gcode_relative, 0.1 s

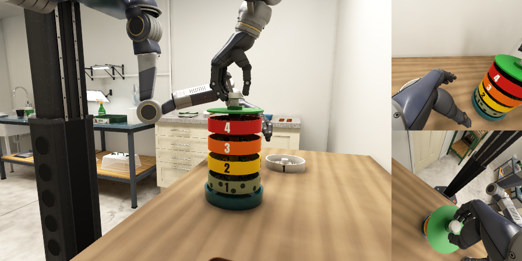R 469 0 263, 23 0 -97, -97 -1 -23, 37, tips 15 20 124, 21 73 125, 3 72 125, -12 71 122, -28 73 109. L 474 172 140, 0 -71 -71, -100 0 0, 96, tips 15 12 123, 21 -106 124, 4 -106 125, -13 -107 122, -28 -104 102. Base. Camera 605 -563 268, -38 91 -16, 92 38 -1

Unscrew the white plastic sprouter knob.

T1 G91 G1 X-0.6 Y0.6 Z-0.2 A0.3 B0.3 C-12.6 S38.4
T1 M100 (thumb) -0.1 1.4 1.2
